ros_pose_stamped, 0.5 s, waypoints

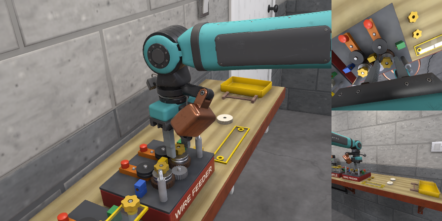R 442 -30 978, 0 -1 -100, -30 -95 1, 40. Camera 177 509 1350, 43 -80 -42, -90 -43 -9
pose: {position: {x: 0.4418, y: -0.0299, z: 0.9783}, orientation: {x: 0.989, y: -0.151, z: 0.001, w: 0.003}}
gripper: {position: 0.0397}

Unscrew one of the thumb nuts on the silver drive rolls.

pose: {position: {x: 0.4419, y: -0.0298, z: 0.9783}, orientation: {x: 0.937, y: -0.350, z: 0.002, w: -0.001}}
